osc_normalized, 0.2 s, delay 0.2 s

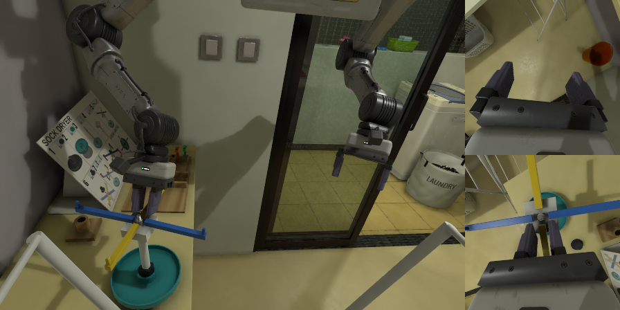R 382 -274 226, 51 1 -86, 1 -100 0, 23. L 196 198 274, 48 -12 -87, -42 -90 -11, 94. Base. Camera 777 -31 645, -84 -13 -53, -20 98 8

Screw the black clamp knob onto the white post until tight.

[-0.016, -0.023, 0.094, 0.000, 0.000, 0.000, -0.11, 0.000, 0.000, 0.000, 0.000, 0.000, 0.000, -1.00, 0.000, 0.000, 0.000]
